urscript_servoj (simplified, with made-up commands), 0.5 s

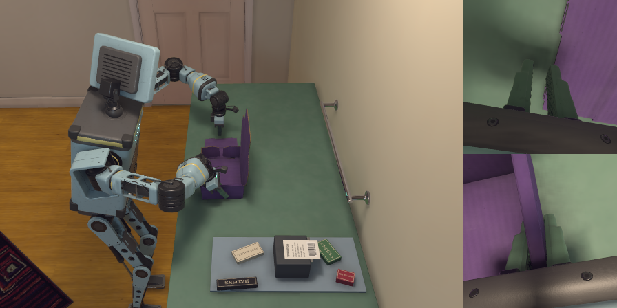R joints 113 32 -111 116 56 -71 89, 500 -124 30, 54 -2 -84, 5 -100 5, 12. L joints 118 55 -113 102 95 -80 44, 463 329 34, -2 3 -100, -1 -100 -3, 16. Torso joints 495. Base. Camera 543 -1541 1435, -1 77 -64, 100 0 -1
right: servoj([1.9665, 0.5624, -1.9445, 2.0164, 0.9795, -1.2443, 1.5577])
right: rq_move(226)
left: servoj([2.0554, 0.9652, -1.9722, 1.7755, 1.6655, -1.3962, 0.7629])
left: rq_move(217)
set_torso([0.495])
set_base([0.000, 0.000, 0.0000])

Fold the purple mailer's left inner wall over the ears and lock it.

right: servoj([1.9491, 0.5480, -1.9656, 2.0111, 0.9317, -1.2510, 1.5823])
right: rq_move(234)
left: servoj([2.0596, 0.9639, -1.9698, 1.7750, 1.6633, -1.3994, 0.7641])
left: rq_move(238)
set_torso([0.494])
